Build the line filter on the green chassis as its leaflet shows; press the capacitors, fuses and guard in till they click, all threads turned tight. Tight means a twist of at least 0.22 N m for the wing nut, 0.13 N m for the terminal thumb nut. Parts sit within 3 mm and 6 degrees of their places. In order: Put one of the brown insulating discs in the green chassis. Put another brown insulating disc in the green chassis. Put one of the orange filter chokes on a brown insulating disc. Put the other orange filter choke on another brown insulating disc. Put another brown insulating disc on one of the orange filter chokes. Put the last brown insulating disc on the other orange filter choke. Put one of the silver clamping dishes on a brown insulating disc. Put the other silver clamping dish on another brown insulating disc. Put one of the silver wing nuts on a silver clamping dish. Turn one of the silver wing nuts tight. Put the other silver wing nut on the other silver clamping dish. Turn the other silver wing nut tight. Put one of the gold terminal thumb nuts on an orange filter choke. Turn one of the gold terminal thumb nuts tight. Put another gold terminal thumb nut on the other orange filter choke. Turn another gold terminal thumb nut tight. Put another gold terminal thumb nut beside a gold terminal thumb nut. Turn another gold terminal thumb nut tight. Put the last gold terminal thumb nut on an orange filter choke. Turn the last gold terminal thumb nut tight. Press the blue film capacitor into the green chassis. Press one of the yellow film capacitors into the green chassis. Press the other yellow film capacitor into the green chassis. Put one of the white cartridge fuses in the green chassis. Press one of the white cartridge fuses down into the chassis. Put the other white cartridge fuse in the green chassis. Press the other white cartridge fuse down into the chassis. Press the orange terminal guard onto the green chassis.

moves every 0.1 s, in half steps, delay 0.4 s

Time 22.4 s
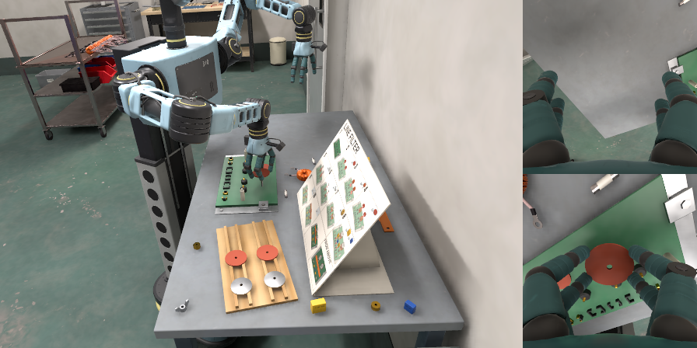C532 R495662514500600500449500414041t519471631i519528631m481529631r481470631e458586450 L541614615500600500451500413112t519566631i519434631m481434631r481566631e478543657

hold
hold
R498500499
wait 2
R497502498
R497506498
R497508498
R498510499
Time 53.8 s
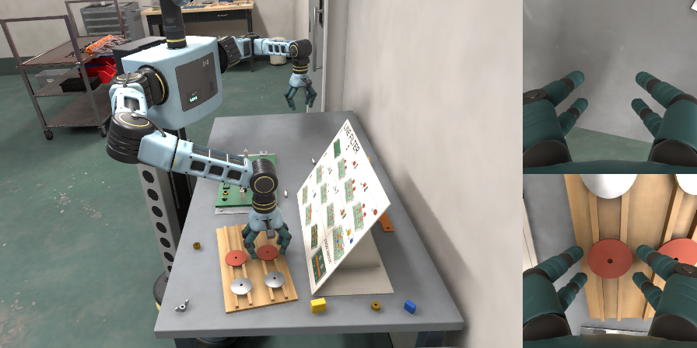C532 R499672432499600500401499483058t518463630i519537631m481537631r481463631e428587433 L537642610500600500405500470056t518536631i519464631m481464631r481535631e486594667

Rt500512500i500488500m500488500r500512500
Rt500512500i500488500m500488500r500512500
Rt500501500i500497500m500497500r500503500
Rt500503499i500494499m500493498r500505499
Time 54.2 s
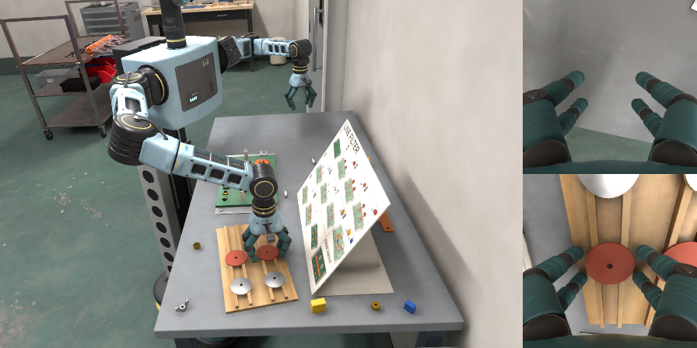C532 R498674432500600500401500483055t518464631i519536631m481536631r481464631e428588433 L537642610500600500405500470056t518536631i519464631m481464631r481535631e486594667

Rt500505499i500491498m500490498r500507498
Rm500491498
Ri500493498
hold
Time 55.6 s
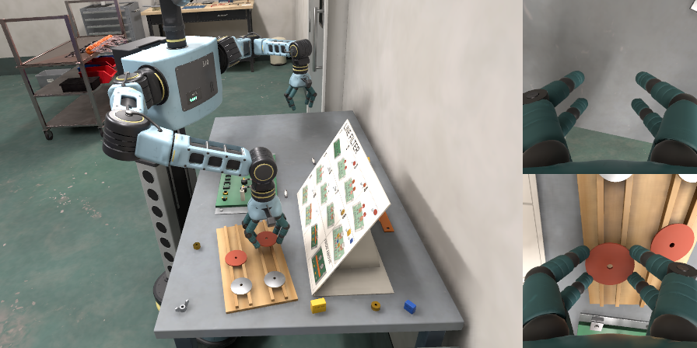C532 R498661441500600500403500474043t518470631i519529630m481530631r481471631e426582432 L537642610500600500405500470056t518536631i519464631m481464631r481535631e486594667

R492498672502446501500
R491500673502446501500
R491500673502446501500
R491500673502446501500
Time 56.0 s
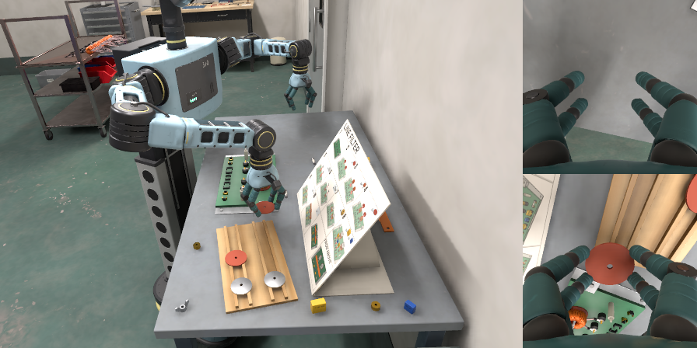C532 R498658468500600499416500446043t518470631i519529630m481530631r481471631e435579435 L537642610500600500405500470056t518536631i519464631m481464631r481535631e487595667

R493500674503446499500
R491500673503446499500
R492500672504446500500
R491504657504450500500
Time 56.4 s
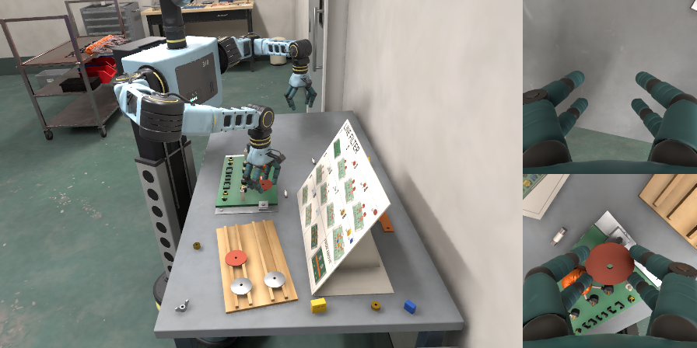C532 R497658497500600499437499423043t518470631i519529630m481530631r481471631e451580445 L537642611500600500405500470056t518536631i519464631m481464631r481535631e487594667

R492508637503458499500
R492516597503470499500
R494520561503482499500
R495516527503490499500
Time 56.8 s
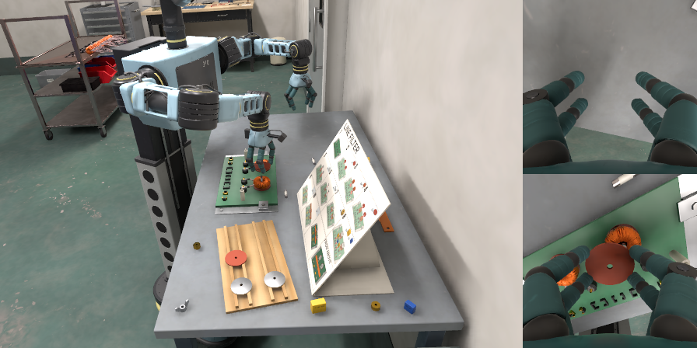C532 R496658526500600499464499407043t518470631i519529630m481530631r481471631e468582462 L537642611500600500405500470056t518536631i519464631m481464631r481535631e487594667

R497510510
hold
R497500501
hold
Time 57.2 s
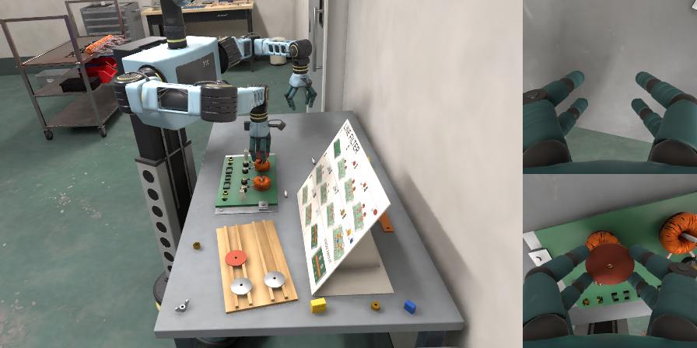C532 R495661542499600499480499402043t518470631i519529630m481530631r481471631e473585473 L537642611500600500405500470056t518536631i519464631m481464631r481535631e487594667

hold
R499502502
R501506503
R501510503
R499512502
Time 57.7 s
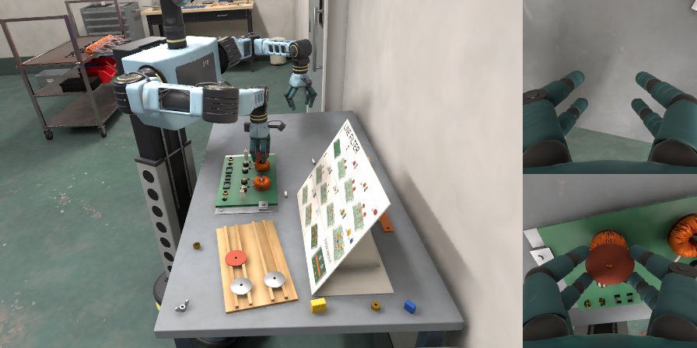C532 R495662543500600500481500402043t518470631i519529630m481530631r481471631e473585473 L537642611500600500405500470056t518536631i519464631m481464631r481535631e487594667

R497516501
R496518500
R497520498
R498520499
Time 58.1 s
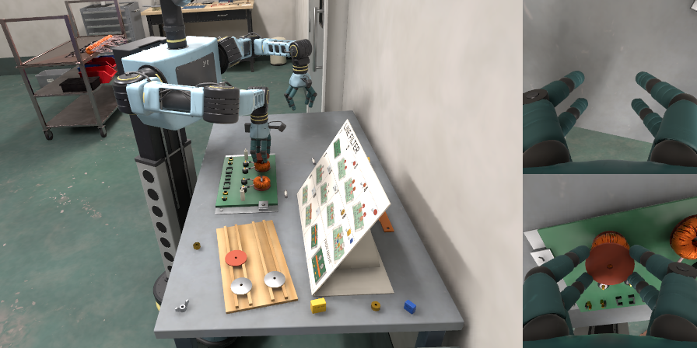C532 R496663544500600500481500402043t518470631i519529630m481530631r481471631e474586474 L537642611500600500405500470056t518536631i519464631m481464631r481535631e487594667

hold
R497506501
hold
hold
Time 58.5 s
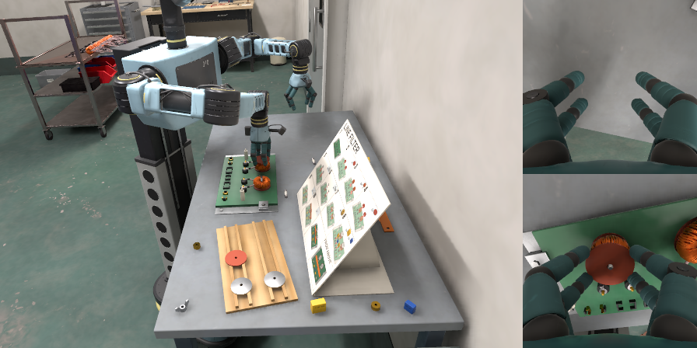C532 R496666544500600500481500402043t518471631i519529630m481530631r481471631e474588474 L537642611500600500405500470056t518536631i519464631m481464631r481535631e487594667

Rt500503499i500497499m500496499r500503499
Rt500501500i500499500m500501500r500499500
Rt500498500i500502500m500502500r500498500
Rt500495500i500504500m500504500r500496500
Rt500494500i500505500m500505500r500494500
Ri500505500
Ri500503500
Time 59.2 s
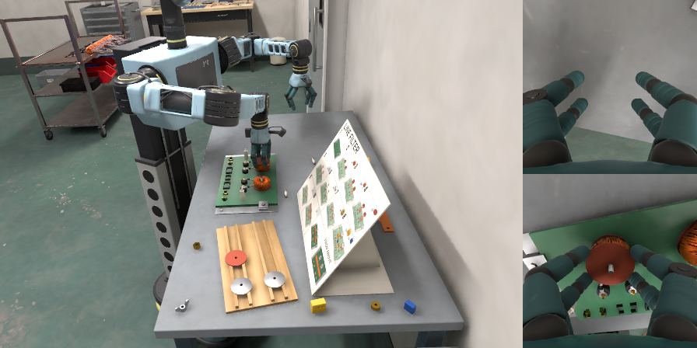C532 R496667544500600500481500402044t519470631i519530631m481531631r481470631e474588474 L537642611500600500405500470056t518536631i519464631m481464631r481535631e487594667

Rm500501500
R497488494t500499500i500501500m500501500r500498500
R495468488500504500500m500501500
R492452458500512500500
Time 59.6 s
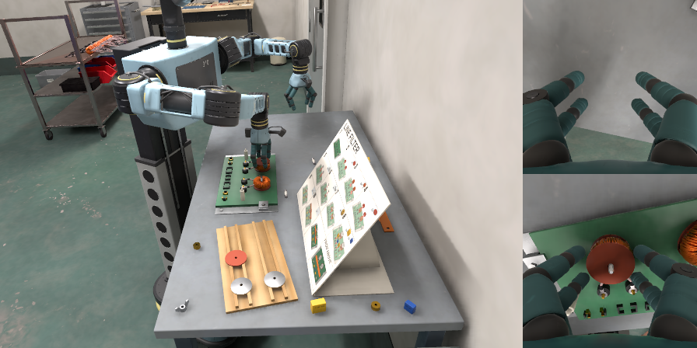C532 R496667544500600500481500402055t519464631i519536631m481536631r481465631e474588474 L537642611500600500405500470056t518536631i519464631m481464631r481535631e487594667

R484450416500526500500
R477460373500538500500
R474476348500546500500e418468382
R471490337499548502500
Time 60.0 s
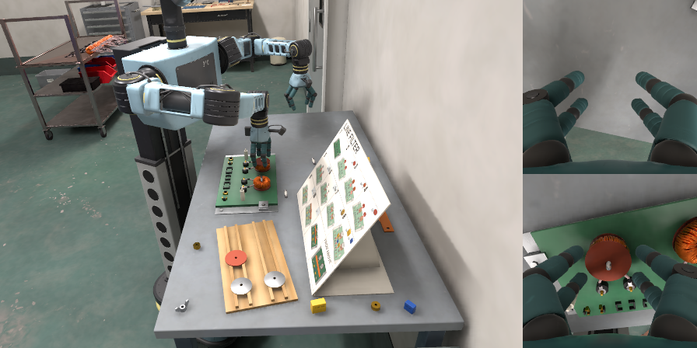C532 R495663542500600500479500402057t519463631i519536630m481536631r481463631e473586472 L537642611500600500405500470056t518536631i519464631m481464631r481535631e487594667

R471498337499548502500
R471500337499548502500
R471500337497550501500
R472500335497550501500
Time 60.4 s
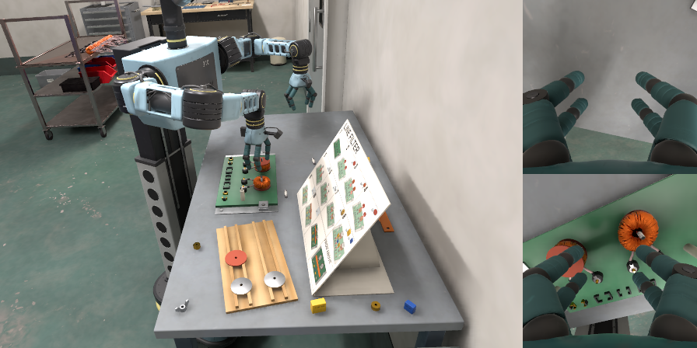C532 R492658519501600501456501410057t519463631i519536630m481537631r481463631e460580452 L537642610500600500405500470056t518536631i519464631m481464631r481535631e487594667

R472500335497550501500
R472500335499550502500
R470500334499550502500e385500474
R470500334499550502500
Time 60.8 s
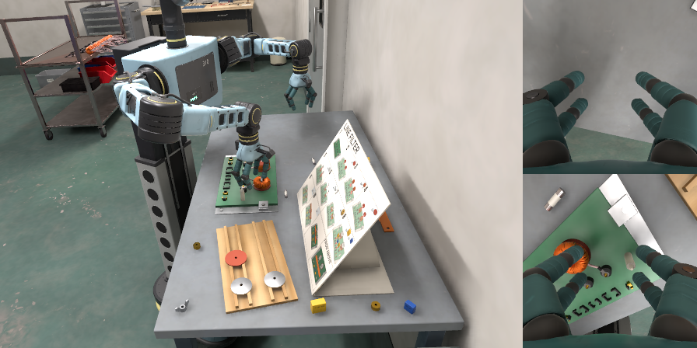C532 R488658491501600501432501426057t519463631i519536630m481537631r481463631e438580437 L537642611500600500405500470056t518536631i519464631m481464631r481535631e486594668

R472500335497550501500
R471502337497548501500
R471506339497548501500
R475514360497542501500
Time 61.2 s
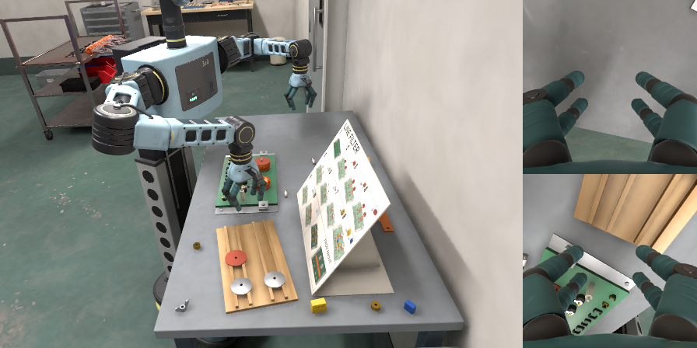C532 R483658463501600501414501449057t519463631i519536630m481537631r481463631e417580431 L537642610500600500405500470056t518536631i519464631m481464631r481535631e486594668

R480526396497532501500
R485528438497518501500
R492520470
hold
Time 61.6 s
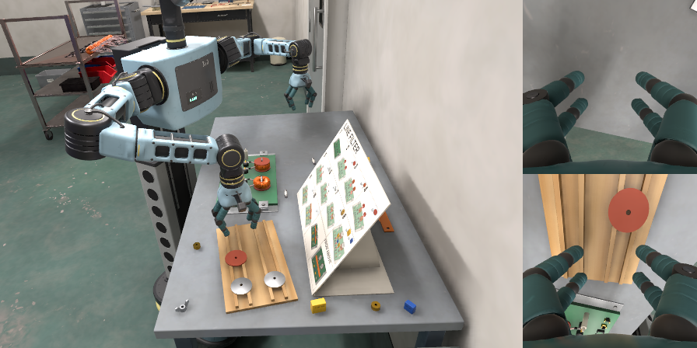C532 R479659436501600501403501475057t519463631i519536630m481537631r481463631e405582431 L537642610500600500405500470056t518536631i519464631m481464631r481535631e487594668

hold
hold
R499516502
R500532500
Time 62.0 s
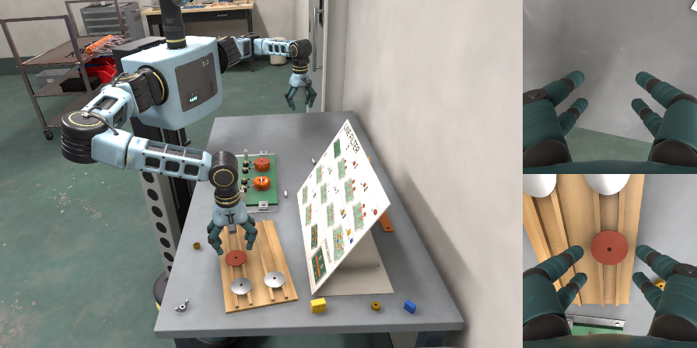C532 R478663428500600500402500482057t519463631i519536630m481537631r481463631e405583431 L537642610500600500405500470056t518536631i519464631m481464631r481535631e487594667

R500548500
R500554500e523506497
R499546502
R498532499500502500500
R497516501
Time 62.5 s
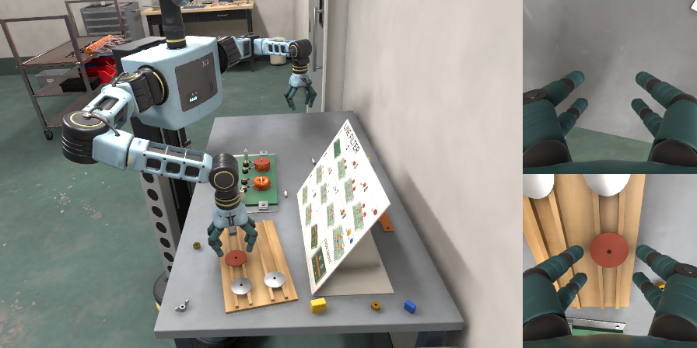C532 R478666428500600500402500482057t519463631i519536630m481537631r481463631e406584430 L537642610500600500405500470056t518536631i519464631m481464631r481535631e487594667

hold
hold
Rt500506500i500494500m500494500r500506500
Rt500512500i500488500m500488500r500512500
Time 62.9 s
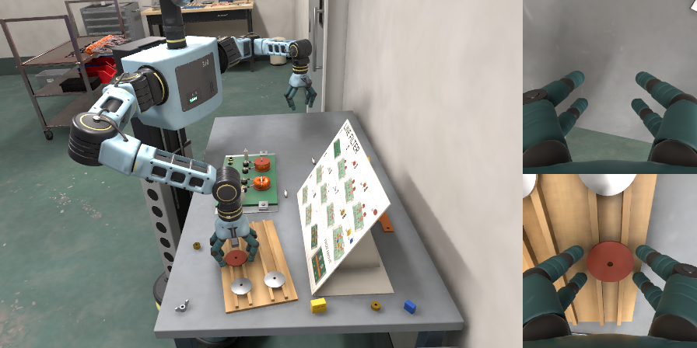C532 R478673428500600500401500483057t519463631i519536630m481537631r481463631e409585430 L537642610500600500405500470056t518536631i519464631m481464631r481535631e487594667

Rt500512500i500488500m500488500r500512500
Rt500501500i500498500m500498500r500502500
Rt500502499i500495499m500493498r500505499
Rt500505498i500491498m500490497r500508498
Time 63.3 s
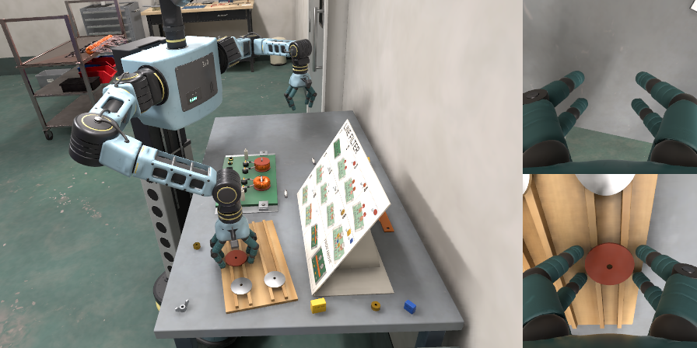C532 R478674428500600500401500483051t519467631i519534631m481534631r481465631e409585430 L537642610500600500405500470056t518536631i519464631m481464631r481535631e487594667

Rm500491498
Rt500505499
Ri500493499
hold
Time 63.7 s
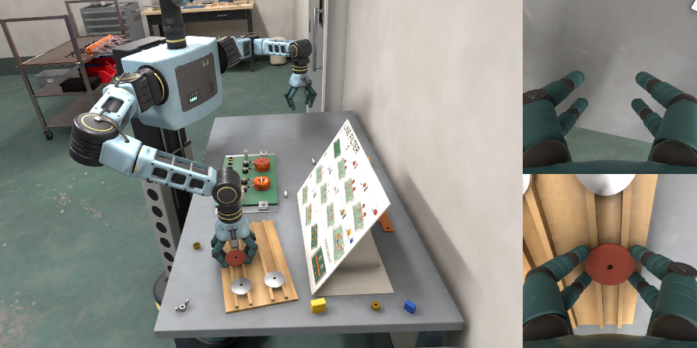C532 R478674428500600500401500483042t519471630i519529631m481530631r481470631e409585430 L537642610500600500405500470056t518536631i519464631m481464631r481535631e487594667

hold
R499474506500496500500
R503450518500492500500
R511434560500476500500
R520436604500458500500
R527452643500442500500
R532470663500434500500e563484502
R532484670502432501500e587486507
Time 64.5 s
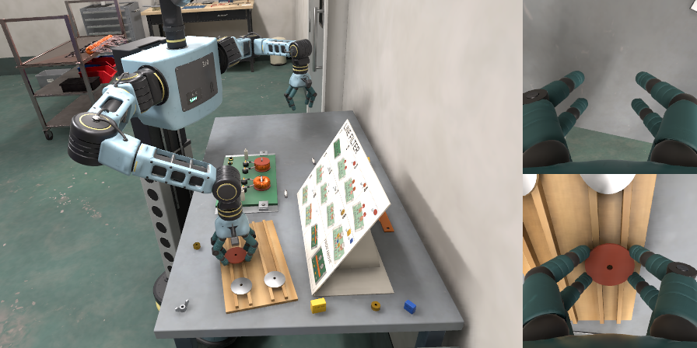C532 R478669430500600500402500480042t519471630i519529631m481530631r481470631e407584430 L537642610500600500405500470056t518536631i519464631m481464631r481535631e487594667

R531490672502430501500e605488515
R530490673502430501500e619488526
R529492675502430501500e630492539
R529492675503430499500e634492553
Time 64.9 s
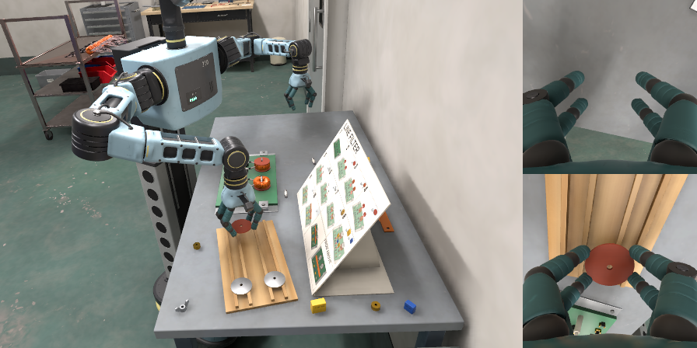C532 R483661453500600499414500450042t519471630i519529631m481530631r481470631e416581431 L537642610500600500405500470056t518536631i519464631m481464631r481535631e487595667

R531494672503430499500
R530496659503436499500
R525502640503444499500
R516512600503460499500
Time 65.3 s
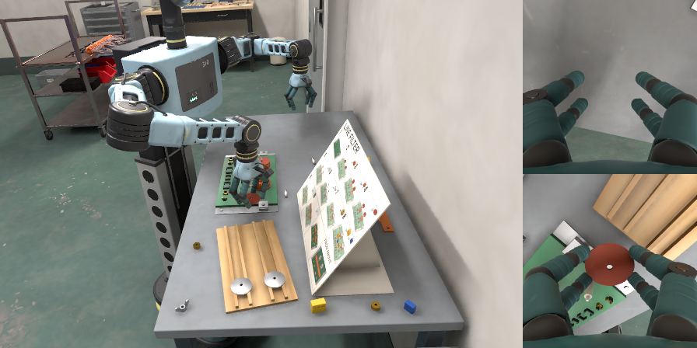C532 R489660482500600499441499419042t519471630i519529631m481530631r481470631e438579437 L537642610500600500405500470056t518536631i519464631m481464631r481535631e487594667

R507518562503474499500
R502516529
hold
hold
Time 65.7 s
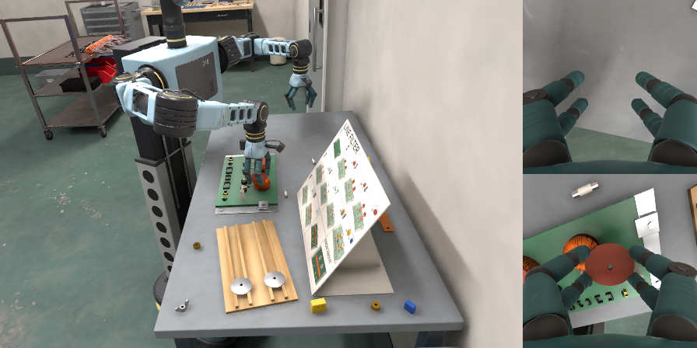C532 R494659508500600499474499404042t519471630i519529631m481530631r481470631e456580449 L537642611500600500405500470056t518536631i519464631m481464631r481535631e487594667

hold
hold
R498504499
R498510499
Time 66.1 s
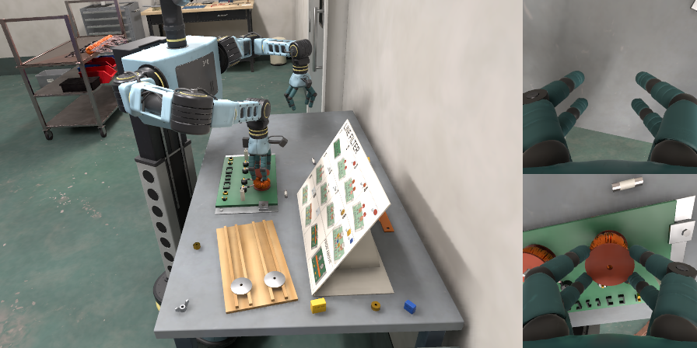C532 R495662514500600499481499402042t519471630i519529631m481530631r481470631e459582451 L537642610500600500405500470056t518536631i519464631m481464631r481535631e487594667

R497512498
R497512498
R498514499
R498518499
R497520501
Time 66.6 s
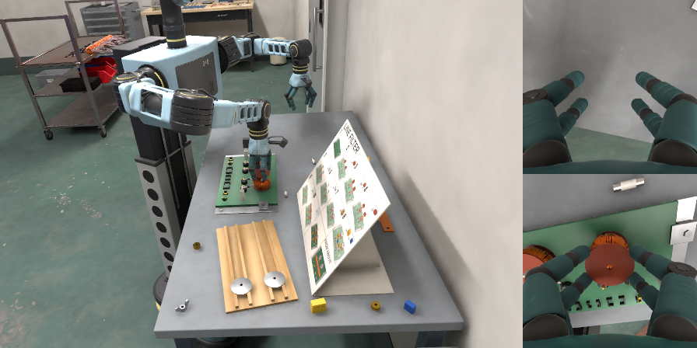C532 R495663514500600500481500402042t519471630i519529631m481530631r481470631e459582451 L537642611500600500405500470056t518536631i519464631m481464631r481535631e487594668

R497520501
hold
hold
hold
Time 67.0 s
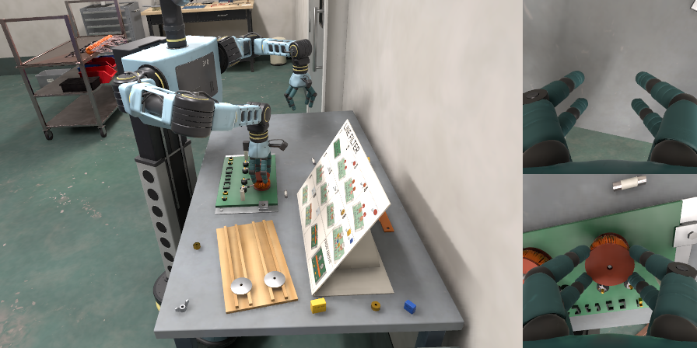C532 R495666514500600500481500402042t519471630i519529631m481530631r481470631e459584452 L537642611500600500405500470056t518536631i519464631m481464631r481535631e487594668

R497500498t499504500i501492499m501492499r501508499
hold
Rt499503500i501494499m501494499r501506499
Rt500501500i500498500m500498500r500502500
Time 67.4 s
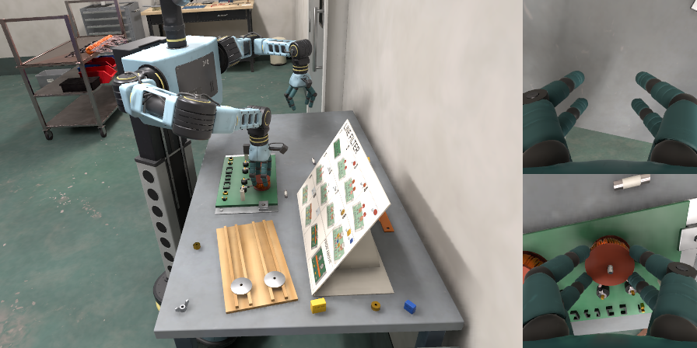C532 R495668514500600500481500402042t519471631i519529631m481530631r481470631e460585452 L537642611500600500405500470056t518536631i519464631m481464631r481535631e487594667

Rt501499500i500501500m500501500r500499500
Rt501497500i500503500m500503500r500497500
Rt500495500i500505500m500505500r500495500
Rt500495500i500506500m500505500r500495500
hold
Rr500498500
R498494499t499501500i500498500m500498500r500502500
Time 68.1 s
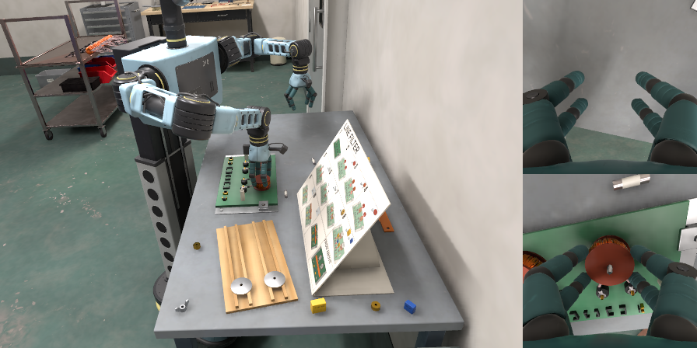C532 R495668514500600500481500402048t519467631i519532631m481533631r481467631e460585452 L537642611500600500405500470056t518536631i519464631m481464631r481535631e487594668

R498474496t499505499i500492499m500492499r500508499
R499452486500504500500t499500500i500499500m500499500r500501500
R501436447500518500500t500500501i500501500m500501500
R506434404500532500500r500498500
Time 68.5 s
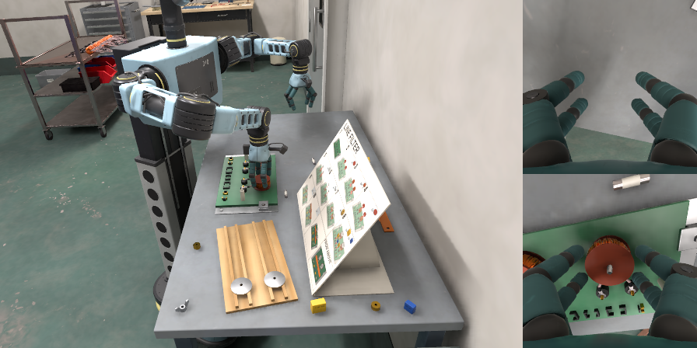C532 R495668514500600500481500402055t519464631i519536631m481536631r481464631e460585452 L537642611500600500405500470056t518536631i519464631m481464631r481535631e487594667

R506456364500546500500r500499500
R507482342500552500500e408484439
R508502333500554500500t500500499
R510510329499556502500
